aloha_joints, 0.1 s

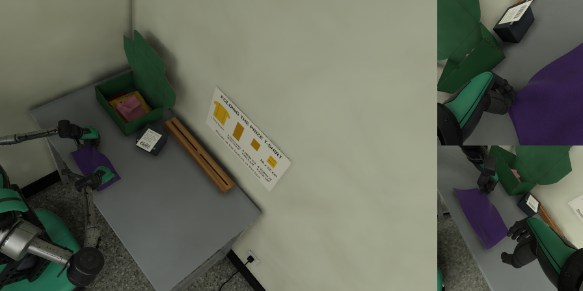R joints 66 63 -87 127 40 -53 48, 409 -122 101, 0 0 -100, 88 48 0, 40, tips 14 19 124, 21 74 125, 4 75 125, -13 75 122, -28 77 109. L joints 14 14 -26 101 2 -72 26, 495 114 15, -2 1 -100, -100 5 2, 0, tips 16 -47 120, 22 -57 125, 4 -55 123, -12 -53 122, -27 -55 109. Torso joints 312. Base. Camera 131 -797 1534, 48 30 -82, 74 -65 19
[0.253, 0.249, -0.458, 1.765, 0.035, -1.265, 0.461, 0.00, 0.016, -0.047, 0.120, 0.022, -0.057, 0.125, 0.004, -0.055, 0.123, -0.012, -0.053, 0.122, -0.027, -0.055, 0.109, 1.145, 1.096, -1.516, 2.219, 0.694, -0.925, 0.842, 0.42, 0.014, 0.019, 0.124, 0.021, 0.074, 0.125, 0.004, 0.075, 0.125, -0.013, 0.075, 0.122, -0.028, 0.077, 0.109, 0.312, 0.000, 0.000, 0.000]

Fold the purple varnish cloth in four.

[0.254, 0.248, -0.460, 1.759, 0.036, -1.267, 0.460, 0.00, 0.019, -0.068, 0.109, 0.019, -0.038, 0.117, 0.004, -0.050, 0.121, -0.012, -0.053, 0.122, -0.027, -0.054, 0.109, 1.183, 1.097, -1.554, 2.218, 0.698, -0.915, 0.855, 0.42, 0.015, 0.020, 0.124, 0.021, 0.074, 0.125, 0.004, 0.075, 0.125, -0.012, 0.075, 0.122, -0.028, 0.077, 0.109, 0.312, 0.000, 0.000, 0.000]
